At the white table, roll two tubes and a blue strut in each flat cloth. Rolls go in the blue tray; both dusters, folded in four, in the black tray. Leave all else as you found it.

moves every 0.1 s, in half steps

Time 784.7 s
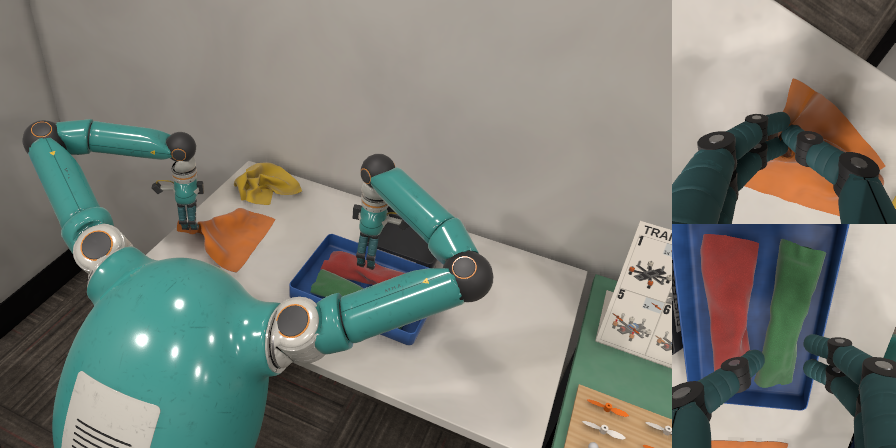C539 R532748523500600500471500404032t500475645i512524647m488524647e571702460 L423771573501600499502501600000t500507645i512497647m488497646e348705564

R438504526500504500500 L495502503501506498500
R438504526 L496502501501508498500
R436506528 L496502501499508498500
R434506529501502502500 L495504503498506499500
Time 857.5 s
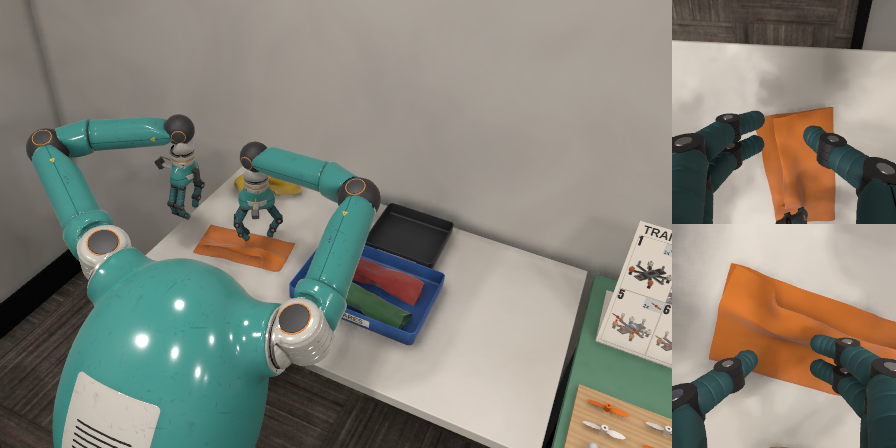C539 R465772569500600500400500494043t500469645i512530646m488529646e525709525 L420764582500600500546500589032t500525645i512476647m488476647e347711566

R483498508500530500500 L478488527504500499500
R483500508500528500500 L478490527504502499500
R483500508502526501500 L478490527
R484500506502524501500 L478492525502500499500
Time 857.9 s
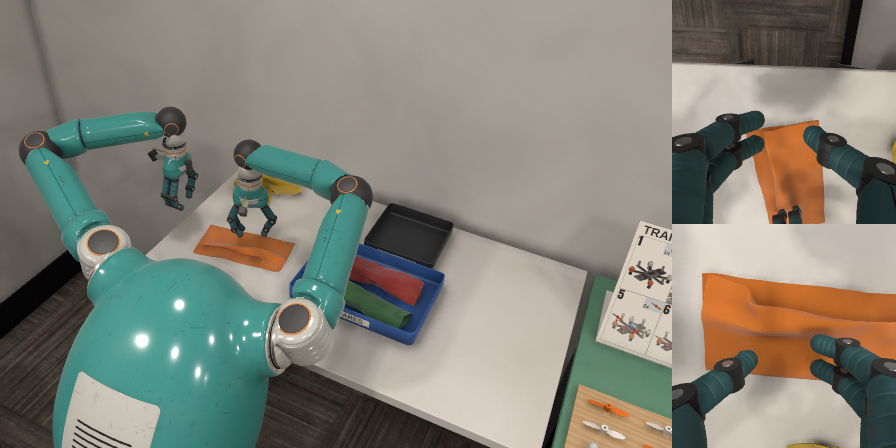C539 R462772571500600500401500515043t500469645i512530646m488529646e521709526 L416761588501600502547498588032t500525645i512476647m488476647e344712564

R486500506500522500500 L480494526
R486500506500520500500 L481496524502500499500
R488500505500518500500 L483498522502502499500
R491500504500516500500e487494502 L484498518
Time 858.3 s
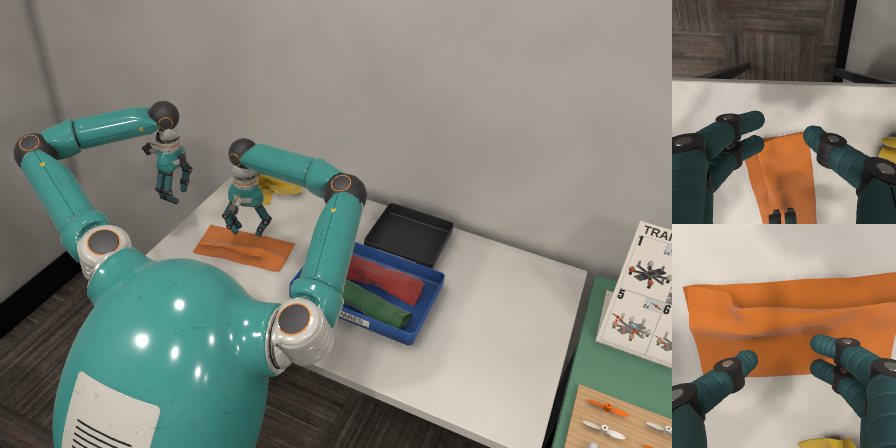C539 R459772572500600500405500530043t500469645i512530646m488529646e518709527 L412760593502600504547496588032t500525645i512476647m488476647e342712562

R493500502e490490499 L491498510502500501500
Re496498501 L497500503
R500500500500500500500
hold
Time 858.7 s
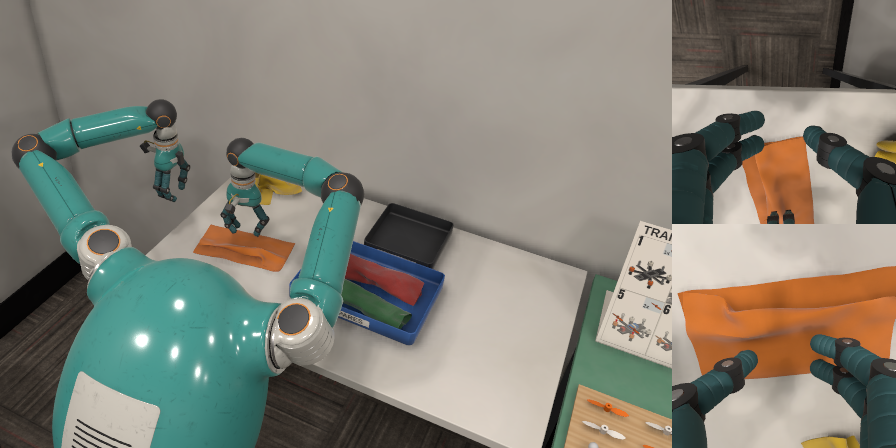C539 R458772573500600500406500534043t500469645i512530646m488529646e516708527 L411760594502600504547495588032t500525645i512476647m488476647e341712562

R500502500
R499506502
R499510502
R501512502500498500500
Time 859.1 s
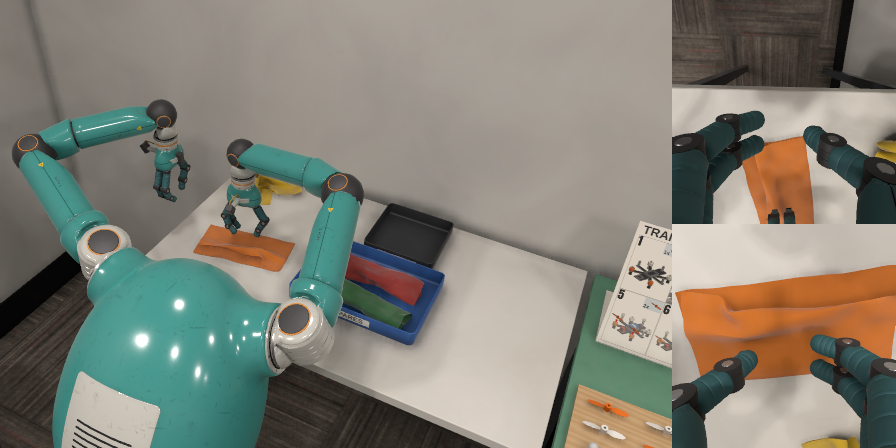C539 R458773573500600500406500534043t500469645i512530646m488529646e516709527 L411760594502600504547495588032t500525645i512476647m488476647e341712562

R501516502
R499518504501498502500
R499520504501496502500
R501518504
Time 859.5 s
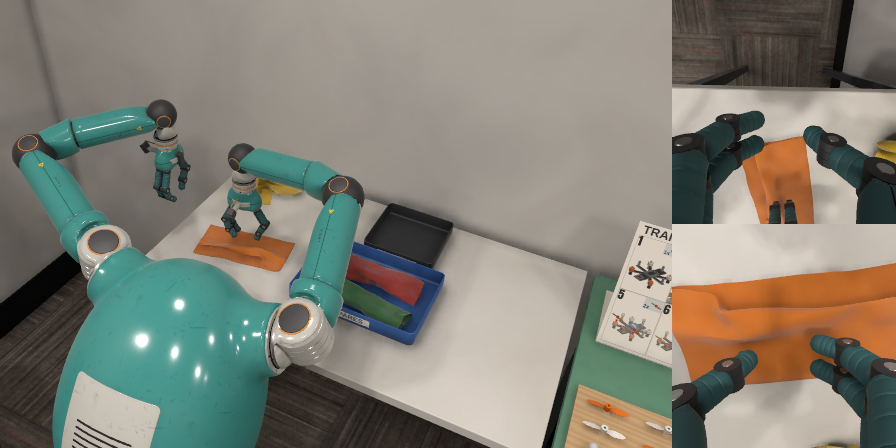C539 R458777574499600501405499532043t500469645i512530646m488529646e517711528 L411760594502600504547495588032t500525645i512476647m488476647e341712562

R499520504500498500500
R499520504502498501500
R499520504501498502500
R501518504499498502500
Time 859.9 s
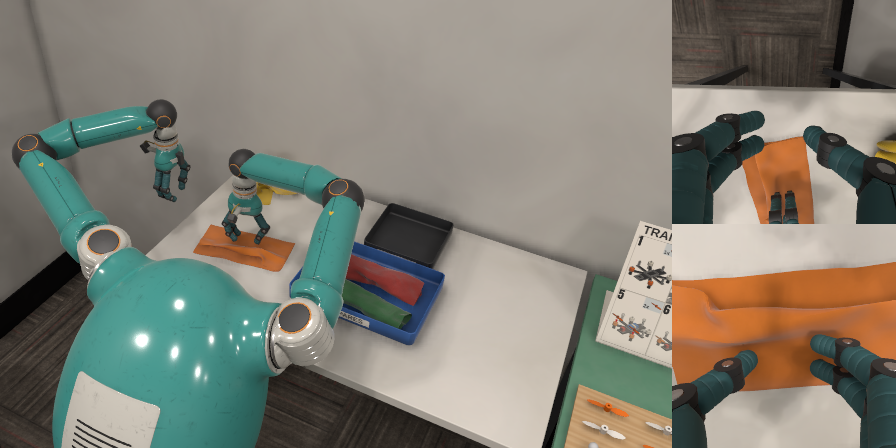C539 R458781575498600501405498531043t500469645i512530646m488529646e517714529 L411760594502600504547495588032t500525645i512476647m488476647e341712562

R501516504500498500500e498504501
R499514504500498500500e498500499
R499510502
R500506500500498500500
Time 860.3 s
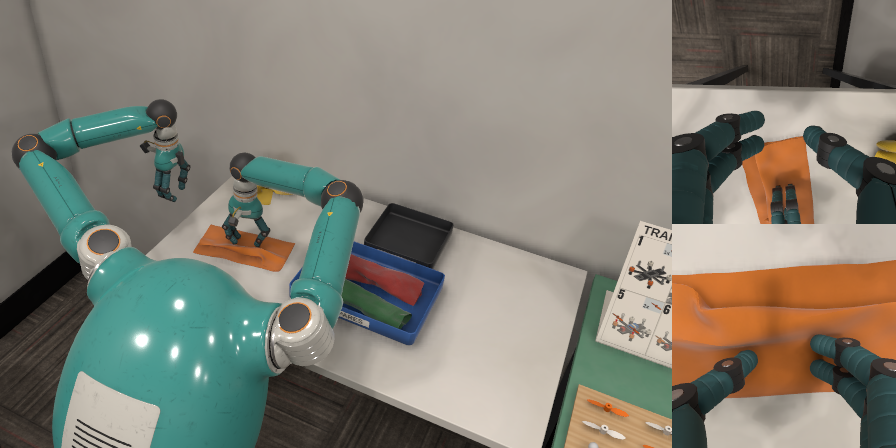C539 R458784575498600501404498529043t500469645i512530646m488529646e517715529 L411760594502600505547495588032t500525645i512476647m488476647e341712562

R500502500
hold
hold
R500504500
R500508500
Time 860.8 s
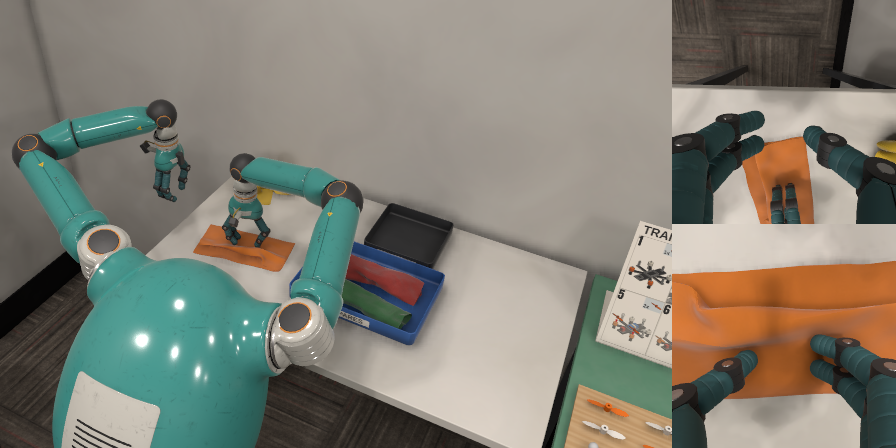C539 R458785575498600501404498529043t500469645i512530646m488529646e517715529 L411760594502600504547495588032t500525645i512476647m488476647e341712562

R500512500
R500514500
R500514500
hold
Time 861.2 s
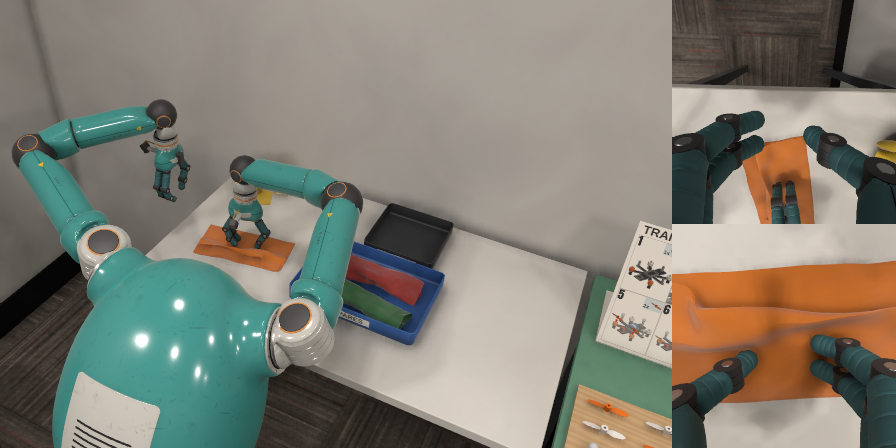C539 R458786575498600501404498529043t500469645i512530646m488529646e516716529 L411760594502600505547495588032t500525645i512476647m488476647e341712562

R500510500t500499501
R500508500
R500506500
Ri500501501m500501501
Rt500499501
hold
hold
Rm500501500
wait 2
Rt500505500i500495500m500495500
R502506501
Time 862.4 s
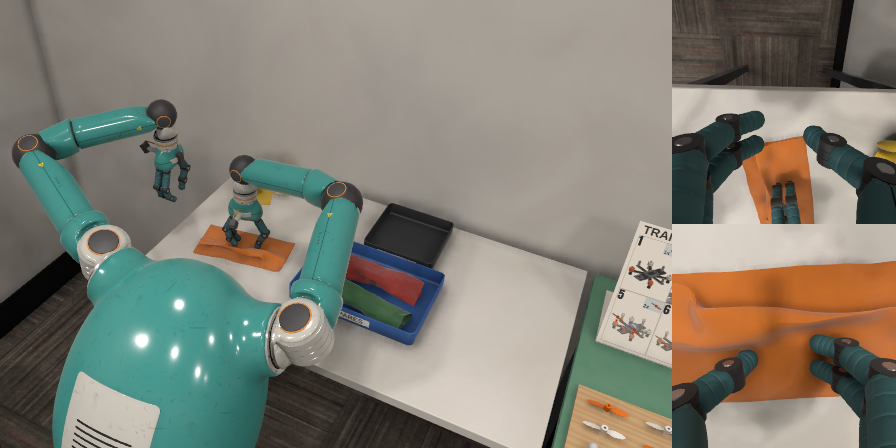C539 R458785575498600501404498529040t500471646i512528647m488528647e516716529 L411760594502600505547495588032t500525645i512476647m488476647e341712562

Rt500505500i500494500m500494500
Rt500505500i500495500m500494500
Rt500505500i500495500m500494500
Rt500505500i500495500m500494500
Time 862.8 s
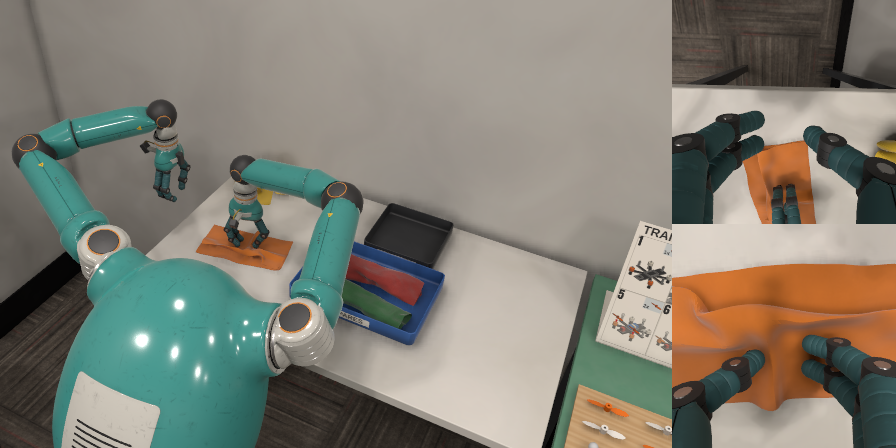C539 R458785575498600501404498529029t500476645i512522647m488521647e517716529 L411760594502600505547495588032t500525645i512476647m488476647e341712562

Rt500505500i500495500m500494500
Rt500505500i500495500m500494500
Rt500505500i500495500m500494500
R500508500t500504500i500495500m500494500
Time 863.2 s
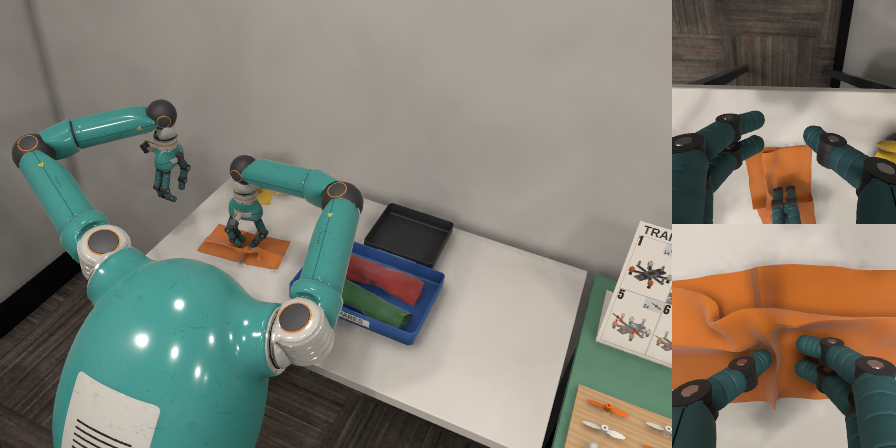C539 R458785575498600501404498529018t500482645i512518647m488516647e517716529 L411760594502600505547495588032t500525645i512476647m488476647e341712562

Rt500504501i500494500m500494500
R500506500t500504501i500494500m500494500
R502506501500500500500t500505500i500494500m500493499
Rt500506499i500494499m500493499
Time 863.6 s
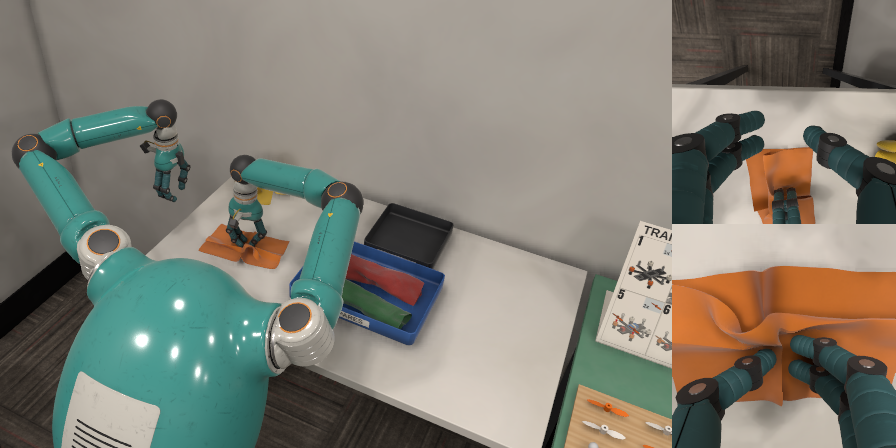C539 R458785575498600501404497529009t500485646i512512647m488510647e517716529 L411760594502600505547495588032t500525645i512476647m488476647e341712562

Rt500501499i500493499m500493499
Ri500494500
Ri500495500m500493499
Ri500494500
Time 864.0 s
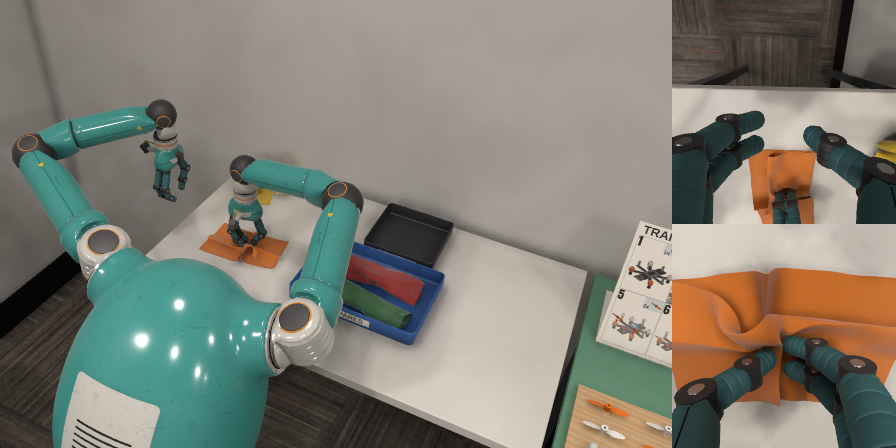C539 R457785576498600502404497529005t500485645i512507647m488506647e517716529 L411760594502600505547495588032t500525645i512476647m488476647e341712562

Rt500500501i500494499m500494499
Ri500494499m500498499
Rt500510496i500492496m500491496
Rt500520491i500485492m500483492
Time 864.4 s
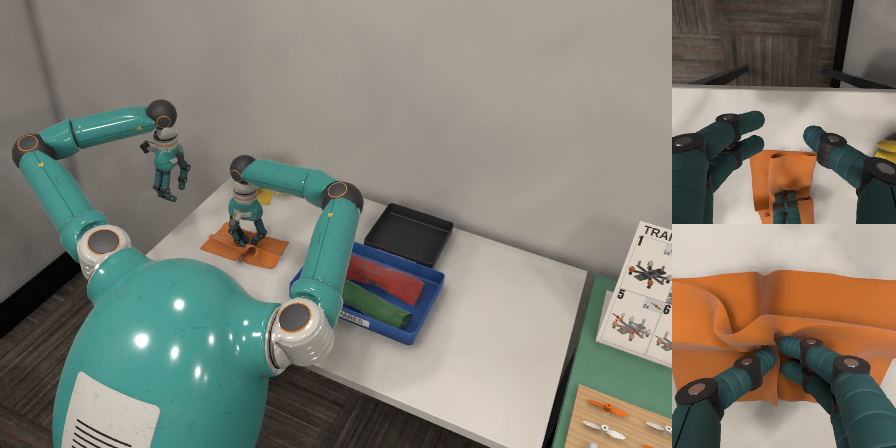C539 R457785575498600501404497529001t500485645i512503646m488504647e517716529 L411760594502600505547495588032t500525645i512476647m488476647e341712562

Rt500527485i500480488m500478488
Rt500526486
Ri500482490
hold
hold
R500506500
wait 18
R500498500
R500494500
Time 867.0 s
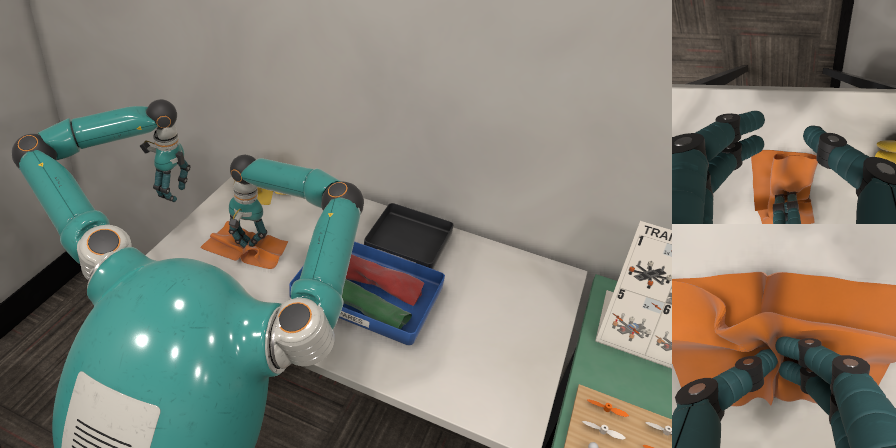C539 R458785575498600501404498529000t500486645i512502646m488503646e517716529 L411760594502600504547495588032t500525645i512476647m488476647e341712562

R500490500
R500484500
R500482500
R500480500
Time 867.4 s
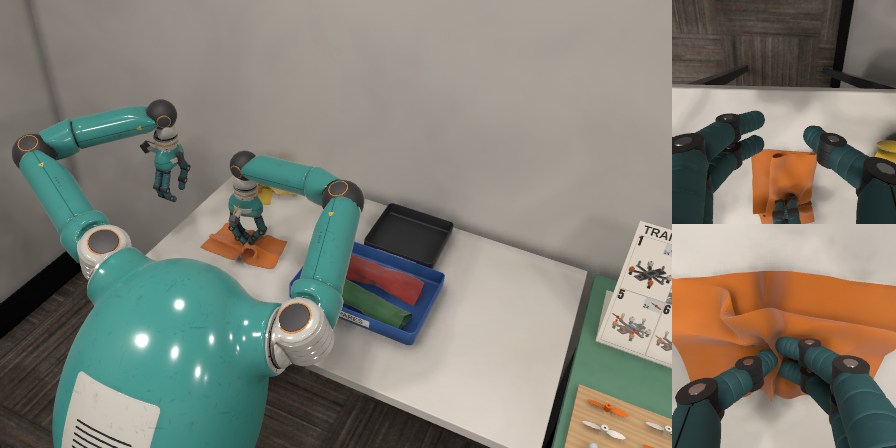C539 R458782575498600501404498529000t500486645i512502646m488503646e517715529 L411760594502600504547495588032t500525645i512476647m488476647e341712562

R500480500
R500478500
R500476500498500499500
R500476500
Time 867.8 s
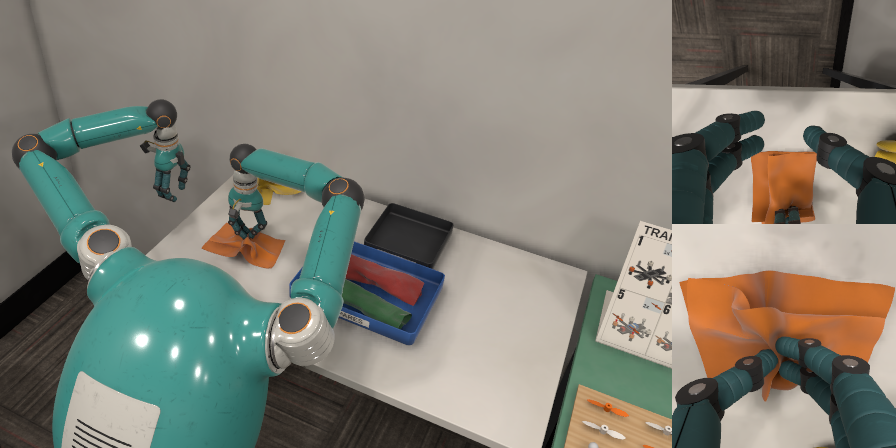C539 R458777575498600501404498529000t500486645i512501646m488503646e517712528 L411760594502600504547495588032t500525645i512476647m488476647e341712562

R498476499
R500476500501500498500
R500474500
R500474500
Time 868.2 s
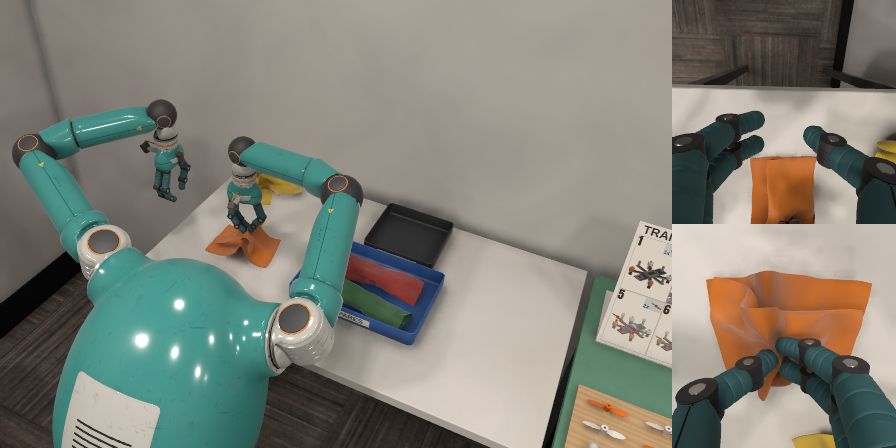C539 R458771575499600501404498529000t500486645i512501646m488503646e516710528 L411760594502600504547495588032t500525645i512476647m488476647e341712562

R500474500e493480496
R500474500498500499500
R500474500
R499476502
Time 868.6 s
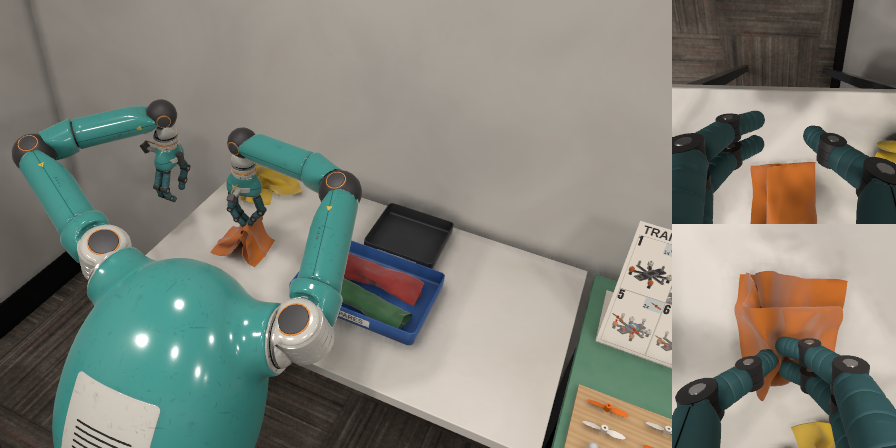C539 R458766575499600500404499529000t500486645i512501646m488503646e515707527 L411760594502600504547495588032t500525645i512476647m488476647e341712562

R500476500
R498476499
R500476500
R500478500
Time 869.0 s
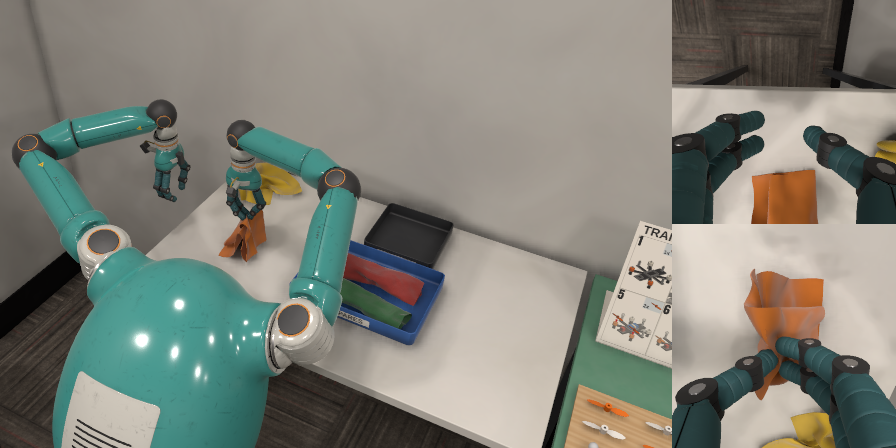C539 R458761575499600500404499529000t500486645i512501646m488503646e514705526 L411760594502600504547495588032t500525645i512476647m488476647e341712562

R500480500501500498500
R500480500
R500482500
R500482500
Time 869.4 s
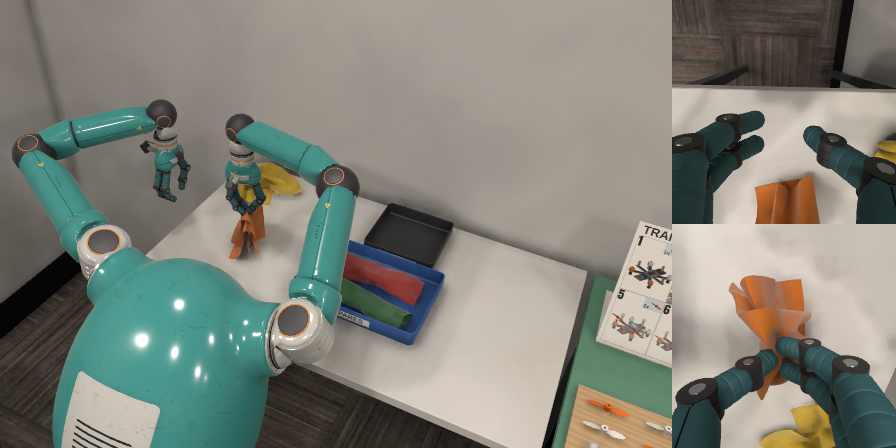C539 R458757575500600500404500529000t500486645i512501646m488503646e513703526 L411760594502600504547495588032t500525645i512476647m488476647e341712562

R500484500
R500488500498500499500
R500494500
hold
